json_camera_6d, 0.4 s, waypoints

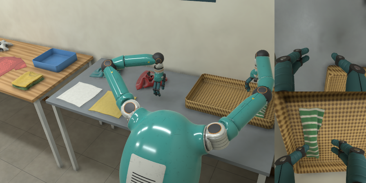R 727 -9 1697, 8 81 57, -87 -23 44, 59, tips 0 -39 145, 12 37 147, -12 37 147. L 150 -5 1784, 11 82 56, 49 -53 69, 59, tips 0 39 146, 12 -38 147, -12 -37 147. Base. Camera 1153, -10 -82 -56
{"right": {"position": [0.727, -0.009, 1.697], "rotation": [-0.491, 0.534, -0.688, -0.867, -0.225, 0.444], "gripper": 0.059, "thumb": [0.000, -0.039, 0.145], "index": [0.012, 0.037, 0.147], "middle": [-0.012, 0.037, 0.147]}, "left": {"position": [0.150, -0.005, 1.784], "rotation": [-0.866, -0.200, 0.458, 0.488, -0.534, 0.690], "gripper": 0.059, "thumb": [0.000, 0.039, 0.146], "index": [0.012, -0.038, 0.147], "middle": [-0.012, -0.037, 0.147]}, "base": [0.000, 0.000, 0.000]}

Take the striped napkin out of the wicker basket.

{"right": {"position": [0.755, 0.025, 1.704], "rotation": [-0.499, 0.539, -0.679, -0.862, -0.231, 0.451], "gripper": 0.069, "thumb": [0.000, -0.045, 0.145], "index": [0.012, 0.043, 0.147], "middle": [-0.012, 0.044, 0.147]}, "left": {"position": [0.150, -0.005, 1.784], "rotation": [-0.866, -0.200, 0.458, 0.488, -0.534, 0.690], "gripper": 0.060, "thumb": [0.000, 0.039, 0.146], "index": [0.012, -0.038, 0.147], "middle": [-0.012, -0.037, 0.147]}, "base": [0.000, 0.000, 0.000]}
